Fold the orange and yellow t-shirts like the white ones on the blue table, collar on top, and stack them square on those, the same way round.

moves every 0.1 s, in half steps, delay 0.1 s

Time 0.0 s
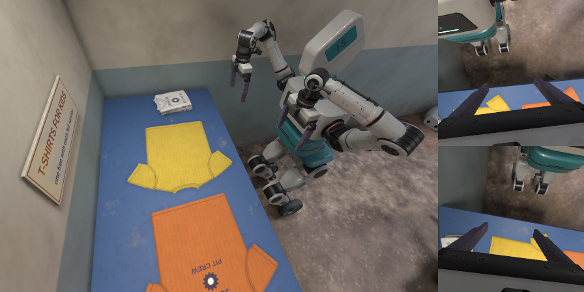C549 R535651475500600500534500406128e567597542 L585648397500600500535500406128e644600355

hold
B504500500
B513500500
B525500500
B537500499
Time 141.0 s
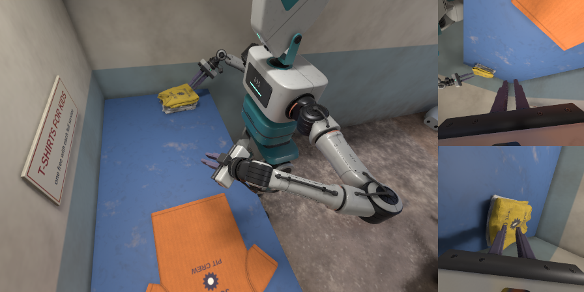C549 R469686535433567467440426470026e585662546 L500648364447559561448533422016e609612309

R500500500e465550456
Re463548456
Re463540460
hold
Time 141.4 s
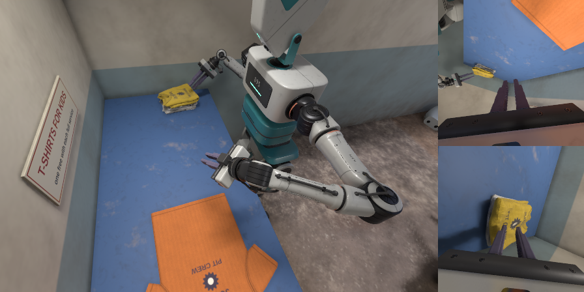C549 R469686535433567467440426470026e576675533 L500648364447559561448533422016e609612309

hold
Re496502498
hold
hold
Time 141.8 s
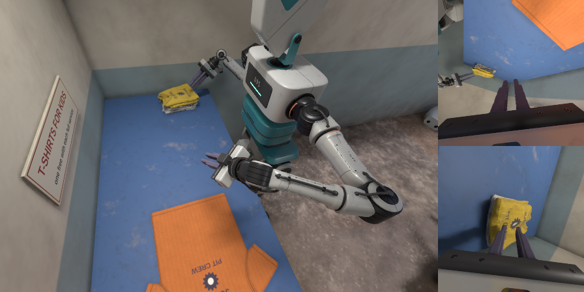C549 R469686535433567467440426470026e575676533 L500648364447559561448533422016e609612309

R503500500499504496500
R506500501497508492503
R507500500496510491500
R507500500496510491500
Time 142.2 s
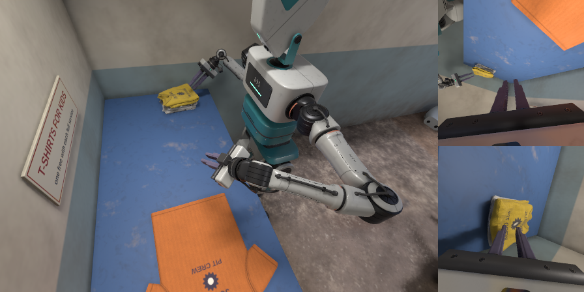C549 R470686535435570469435428474026e575676533 L500648364447559561448533422016e609612309

R507500500496510491500
R506500501496512491505
R506500501497514490500
R507500500496514488500
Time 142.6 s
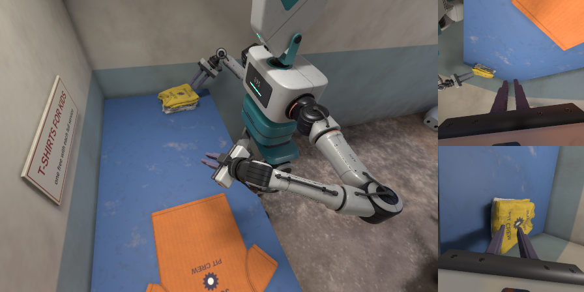C549 R471686535438573473428433483034e575675534 L500648364447559561448533422016e609612309

R508502501495514486500
R508500501493514488506
R508500501493514488500
R508500501495516486500
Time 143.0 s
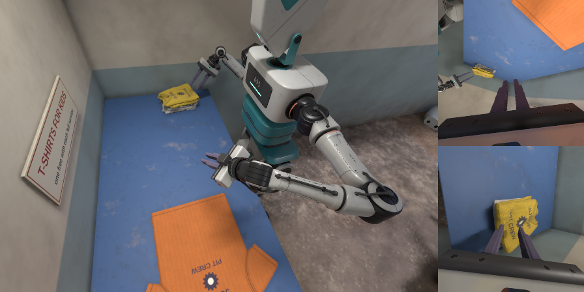C549 R473686535443578476420440494040e573675537 L500648364447559561448533422016e609612309

R507502500495516486500
R508502501494516485507
R508500501494518485500e488488524
R507500502494518485504e495478534
